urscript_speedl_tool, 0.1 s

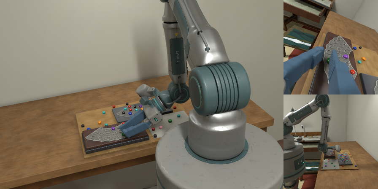R -118 690 1035, -85 49 -18, -24 -7 97, 18. Base. Camera 755, -4 47 88, 100 8 0

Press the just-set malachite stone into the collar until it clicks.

speedl(in_tool([-0.051, -0.007, -0.141, -0.08, 0.04, -0.11]), a=5)
rq_move(206)
set_base([0.000, 0.000, 0.00])
